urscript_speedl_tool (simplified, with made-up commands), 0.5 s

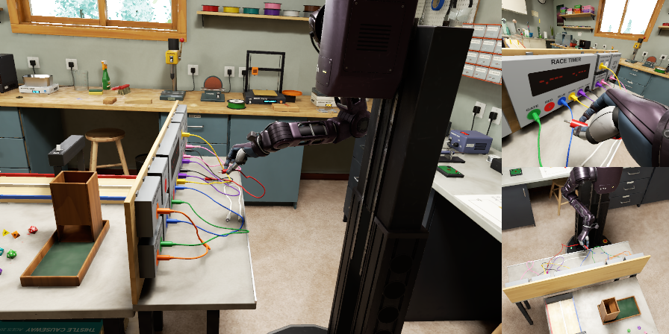R -46 435 1045, -52 83 -20, -48 -9 87, 3, tips 14 28 105, 14 48 106, 5 38 54, -8 36 48, -19 35 44. Base. Camera 611, 2 38 93, 100 -6 0

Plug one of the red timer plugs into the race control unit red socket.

speedl(in_tool([-0.001, 0.002, 0.000, 0.00, 0.00, 0.00]), a=5)
rq_move(255)
set_thumb([-0.002, -0.002, -0.001])
set_index([0.000, 0.000, 0.000])
set_middle([0.000, 0.000, 0.000])
set_ring([0.000, 0.000, 0.000])
set_little([0.000, 0.000, 0.000])
set_base([0.000, -0.001, 0.000])
